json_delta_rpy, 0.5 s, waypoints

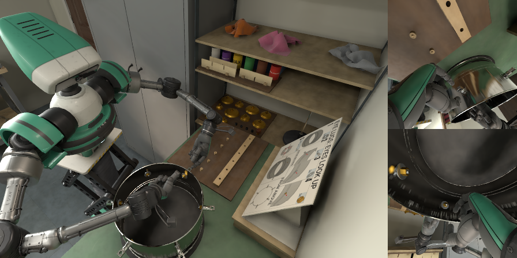R 462 -71 170, 24 97 -1, -31 7 -95, 18, tips 17 24 107, 17 70 108, 7 44 74, -10 40 66, -21 39 59. L 488 38 126, -25 -97 0, -1 0 100, 18, tips 15 -24 124, 15 -70 125, 7 -43 74, -10 -40 66, -21 -39 60. Base. Camera 671 -489 833, -24 69 -68, 94 33 0

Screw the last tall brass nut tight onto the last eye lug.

{"right": {"position": {"x": -5.7, "y": -24.5, "z": 85.2}, "rotation": {"roll": -4.3, "pitch": -16.5, "yaw": 0.8}, "thumb": {"thumb_x": -0.6, "thumb_y": -0.8, "thumb_z": 0.0}, "index": {"index_x": -0.3, "index_y": 0.4, "index_z": 0.1}, "middle": {"middle_x": 0.0, "middle_y": 0.0, "middle_z": 0.1}, "ring": {"ring_x": 0.0, "ring_y": 0.3, "ring_z": -0.2}, "little": {"little_x": 0.1, "little_y": 0.1, "little_z": 0.2}}, "left": {"position": {"x": 9.6, "y": 36.6, "z": 67.5}, "rotation": {"roll": 0.0, "pitch": 0.0, "yaw": -0.1}, "grip": 0.19, "thumb": {"thumb_x": 0.0, "thumb_y": 0.4, "thumb_z": 0.0}, "index": {"index_x": -0.1, "index_y": 0.6, "index_z": -0.1}, "middle": {"middle_x": -0.1, "middle_y": -0.1, "middle_z": 0.3}, "ring": {"ring_x": -0.2, "ring_y": -0.6, "ring_z": -1.0}, "little": {"little_x": 0.3, "little_y": -0.4, "little_z": -0.2}}, "base": {"forward": 0.0, "left": 0.1, "turn_left": 0.0}}
